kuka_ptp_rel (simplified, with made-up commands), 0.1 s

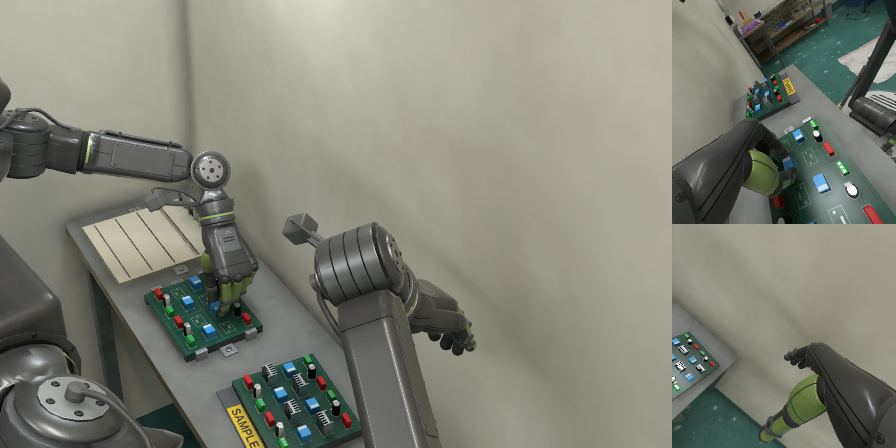R joints 65 66 -38 131 -111 98 -127, 411 -269 309, 0 0 -100, 100 0 0, 96, tips 15 -12 123, 21 106 124, 4 106 125, -13 107 122, -28 104 102. L joints 67 40 -85 70 116 -70 -75, 473 180 37, -14 3 -99, 13 99 1, 6, tips 16 -32 124, 16 -60 125, 7 -45 63, -10 -43 56, -22 -41 51. Torso joints 450. Base. Camera -88 -646 940, 57 57 -59, 73 -68 6

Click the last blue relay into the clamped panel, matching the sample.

L: PTP_REL {A1 0.07, A2 -0.06, A3 0.05, A4 -0.19, A5 0.04, A6 -0.15, A7 -0.07}
L: GRIP(0.0)
